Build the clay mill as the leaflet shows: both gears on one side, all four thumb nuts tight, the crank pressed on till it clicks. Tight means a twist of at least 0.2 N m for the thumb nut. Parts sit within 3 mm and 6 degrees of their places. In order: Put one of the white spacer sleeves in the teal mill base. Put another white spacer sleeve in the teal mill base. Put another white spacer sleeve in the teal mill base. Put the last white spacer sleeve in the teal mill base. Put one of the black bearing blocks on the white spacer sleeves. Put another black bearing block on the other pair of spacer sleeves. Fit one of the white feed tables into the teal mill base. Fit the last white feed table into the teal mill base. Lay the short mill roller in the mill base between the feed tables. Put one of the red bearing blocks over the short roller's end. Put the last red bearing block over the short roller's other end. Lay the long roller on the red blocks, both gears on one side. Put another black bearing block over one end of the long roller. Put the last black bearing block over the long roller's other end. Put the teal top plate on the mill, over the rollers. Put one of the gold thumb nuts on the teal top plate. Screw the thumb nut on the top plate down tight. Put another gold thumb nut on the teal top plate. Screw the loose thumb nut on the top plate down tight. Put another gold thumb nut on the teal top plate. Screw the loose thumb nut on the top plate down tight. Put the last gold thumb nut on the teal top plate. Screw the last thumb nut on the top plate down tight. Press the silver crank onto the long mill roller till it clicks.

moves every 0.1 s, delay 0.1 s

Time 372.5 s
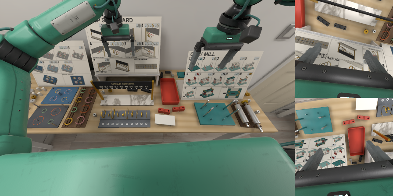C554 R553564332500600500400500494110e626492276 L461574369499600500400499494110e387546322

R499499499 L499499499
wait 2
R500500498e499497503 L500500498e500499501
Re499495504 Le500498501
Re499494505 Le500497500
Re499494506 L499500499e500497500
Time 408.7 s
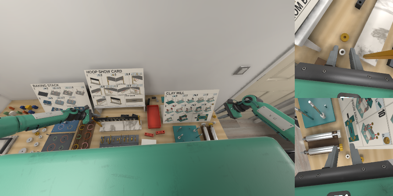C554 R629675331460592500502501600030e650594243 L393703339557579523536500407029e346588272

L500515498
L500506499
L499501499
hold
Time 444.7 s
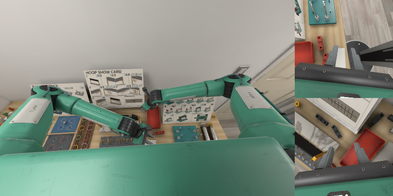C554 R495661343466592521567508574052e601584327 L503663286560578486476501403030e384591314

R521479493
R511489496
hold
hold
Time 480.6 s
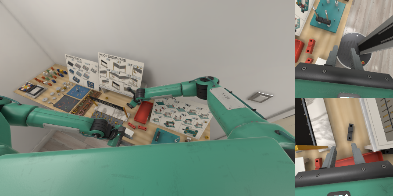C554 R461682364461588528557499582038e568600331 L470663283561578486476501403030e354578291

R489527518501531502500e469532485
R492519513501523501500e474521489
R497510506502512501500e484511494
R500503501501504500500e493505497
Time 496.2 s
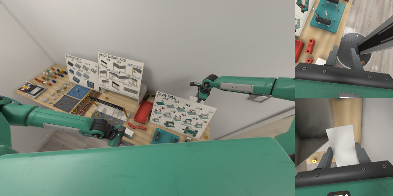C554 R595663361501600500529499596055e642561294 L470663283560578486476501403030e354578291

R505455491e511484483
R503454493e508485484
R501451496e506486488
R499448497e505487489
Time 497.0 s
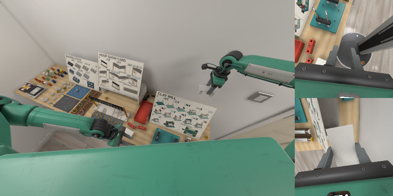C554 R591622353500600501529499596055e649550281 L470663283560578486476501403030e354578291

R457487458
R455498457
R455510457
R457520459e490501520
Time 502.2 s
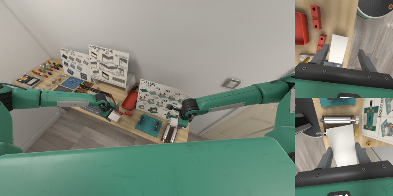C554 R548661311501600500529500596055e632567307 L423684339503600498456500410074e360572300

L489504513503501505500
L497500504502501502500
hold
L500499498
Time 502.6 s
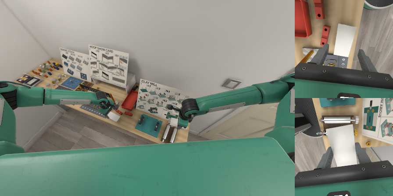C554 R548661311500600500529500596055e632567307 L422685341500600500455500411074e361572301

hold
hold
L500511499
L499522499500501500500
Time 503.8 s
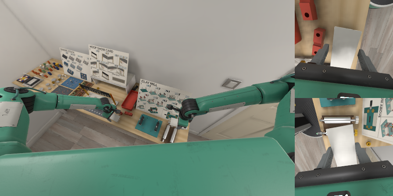C554 R548661311500600500529500596055e632567307 L421702342500600500454500411074e366582303

L500499499500500500460
L500499499500500500460
L500499499500500500460
L500499499500500500490
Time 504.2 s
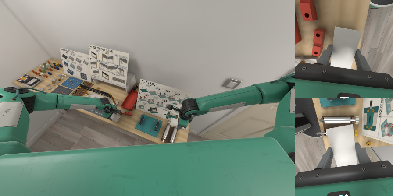C554 R548661311501600500529500596055e632567307 L421702342500600500454500411055e366582303

L500499499500500500490
L500499499500500500490
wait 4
R507499510 L500485499e498488502
R514499520 L500470498e493479500
R518499523 L503460498e490477497
R516499520 L508458496
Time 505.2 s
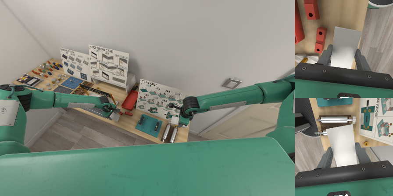C554 R553662318501600500529500596055e635565304 L421692341500600500454500411055e363576302

R509499512 L519456493
R503499504 L530457489500499500500
L537458487
L540460485500499500500e512485514
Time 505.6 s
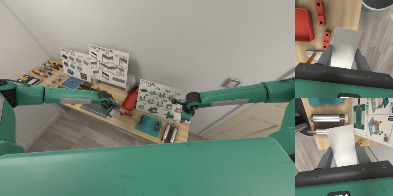C554 R555662321501600500529500596055e636564304 L430676338500600500455500411055e363568303

L543462484500499500500e517485518
L545465483500499500500e521488520
L548472482500499500500e528495523
L552480481499499500500e533499526
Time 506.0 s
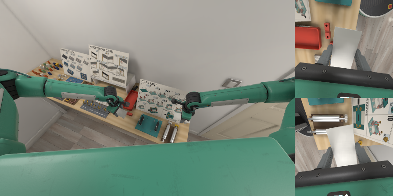C554 R555662321501600500529500596055e635564304 L451660331500600501456501410055e371563312

L554488480499498500500e541504528
L555493480e545507527
L555498480e548511525
L555502480500499499500e551514522
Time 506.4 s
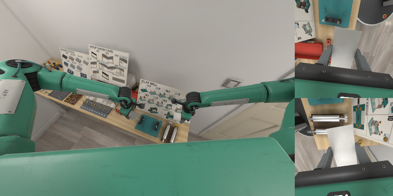C554 R555662321501600500529500596055e635564303 L471657324499600500458500409055e390566323

L551513481500498499500
L544525483
L528539489500499499500
L512547494501499499500
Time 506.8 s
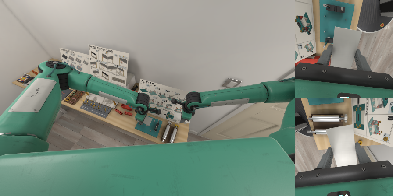C554 R555662321501600500529500596055e635564303 L492664317500600500459500409055e408576328

L501544498501499500500
L498533499
L498518499
hold
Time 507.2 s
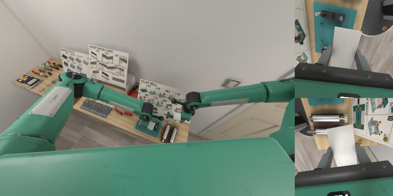C554 R555661321501600500529500596055e635564303 L494681317499600500460500408055e412586326

L499499499
hold
hold
hold
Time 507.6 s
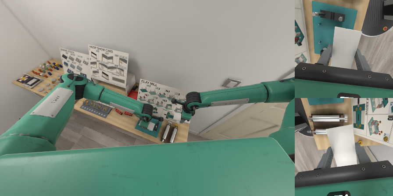C554 R555662321501600500529500596055e635564303 L493681317499600500460500408055e411586326

R498499499 L498499499
L497499499500499500500
hold
hold
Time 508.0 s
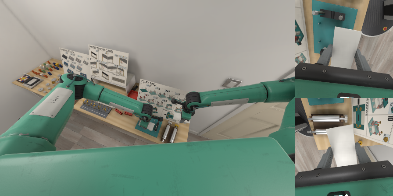C554 R554662321501600500529500596055e635564304 L493681317499600500461500408055e411586326

R499499498
hold
L499505498500500499500
L499517498500501499500
L499524498500501499500
L500525498e506514496
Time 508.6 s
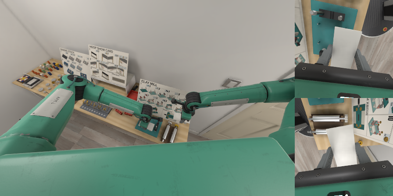C554 R554662321501600500529500596055e635564304 L493686317500600500460500408055e411590325

L500520498e506510497
R499499499 L499512499
L499507498
L499505499
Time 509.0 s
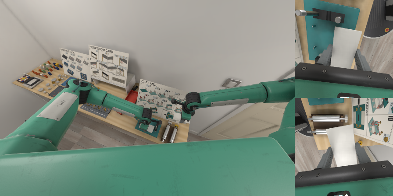C554 R554662321501600500529500596055e635564304 L493694316501600500460500408055e413593324

L499504499
hold
hold
hold
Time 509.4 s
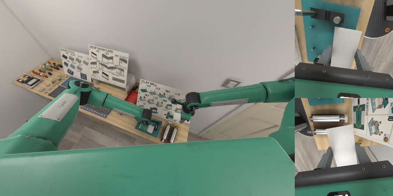C554 R554662321501600500529500596055e635564304 L493696316501600500460500408055e413594324

hold
L499502499
L499506499
L499508499
L499507499
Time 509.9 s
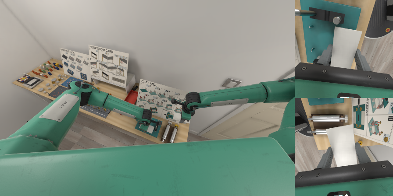C554 R554662321501600500529500596055e635564304 L493698317501600500460500408055e414596323

L499504499
L499501499500500500514
L499501499500500500513
hold
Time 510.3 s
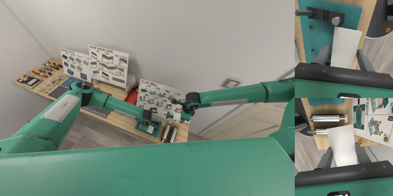C554 R554662321501600500529500596055e635564304 L493699317500600500460500408068e414596323

hold
L499497499
L499485499
L499471499
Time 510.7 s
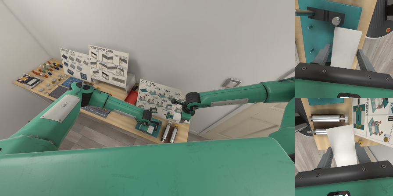C554 R554662321501600500529500596055e635564304 L493697317500600500460500408068e414595323

L498460500
L495456501
L483460509
R496499499 L470469518e469471500
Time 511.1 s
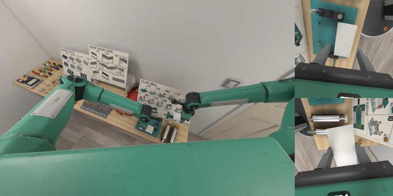C554 R554662321500600500529500596055e635564304 L490680318500600500460501408068e407584326

R483499504500501500500 L459479526e461473495
R467498509 L453486529e460476491
R452498514500502500500 L450491531
R443499517500502500500 L450493532
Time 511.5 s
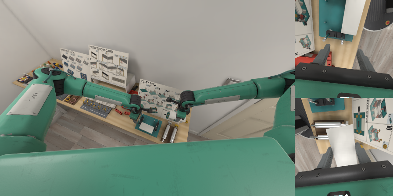C554 R542662325500600500531500595055e625566314 L472673331500600500460500408068e390574322

R440499518500502500500e446508541 L451496531
R440499518501503500500e446508536 L451500530
R441502517501503501500e446510530 L451504530
R444509516500503501500e446515524 L452507531
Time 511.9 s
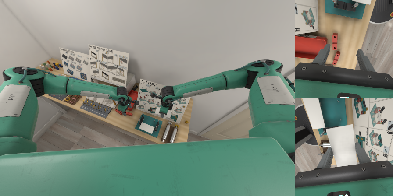C554 R514663334500600500535500594055e603570329 L449673345501600500460500408068e378570315

R456525513e454521516 L453509530
R471539509501503500500 L455510529
R487541504 L464508523
R498534500501502501500 L475505516
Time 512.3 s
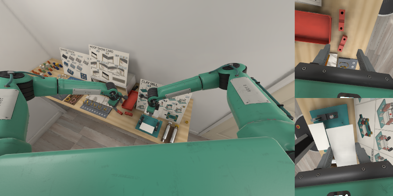C554 R504678337501600500538500593055e588580333 L432678356501600499460500408068e372570310

R504519498 L488501508
R504506498 L497499502
hold
hold
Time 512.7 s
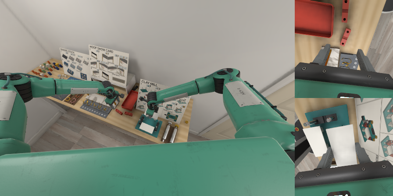C554 R504682337500600500539500592055e587584333 L430678358501600500460500408068e370571309

hold
hold
L502499498
R502499499 L503499498
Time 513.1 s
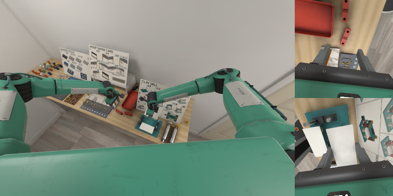C554 R504682337500600500539500592055e587584333 L430678358501600500460500408068e371571309

L503499499
R502499499
hold
hold
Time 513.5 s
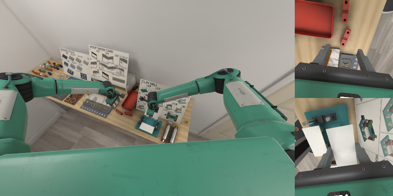C554 R504682337500600500539500592055e587584332 L430678358501600500460500408068e371571310

R499511499
R498523499
R499527499500500501500
R500523500
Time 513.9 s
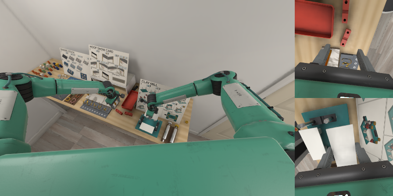C554 R504689337500600500539500592055e585588332 L430678358501600500460500408068e371571310

R501516499
R501509498
R501506498
R500505499e495502501
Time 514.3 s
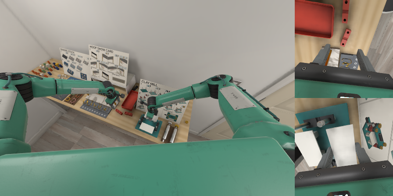C554 R504695337499600500539500592055e584592331 L430678358501600500460500408068e371571310

R500503499e496499502
Re498500501
hold
hold
R501502499
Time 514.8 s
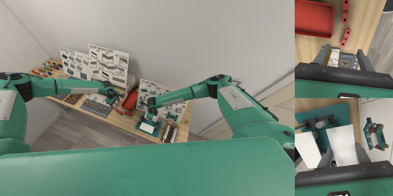C554 R504696337499600500539500592055e584591331 L430678358501600500460500408068e371570310

R501506499
R501508499
R501507499
hold
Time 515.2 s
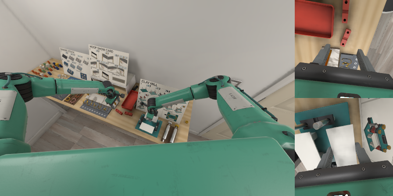C554 R504698337499600500539500592055e583593330 L430678358501600500460500408068e371570310

R500501499500500500515
R500500499500500500513
hold
hold
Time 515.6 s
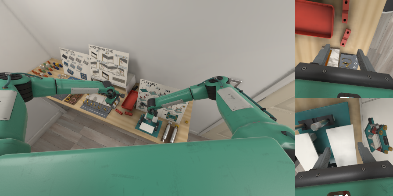C554 R504699337499600500539500592068e583594330 L430678358501600500460500408068e371570310

R501497499
R501483499
R501467499
R503455499
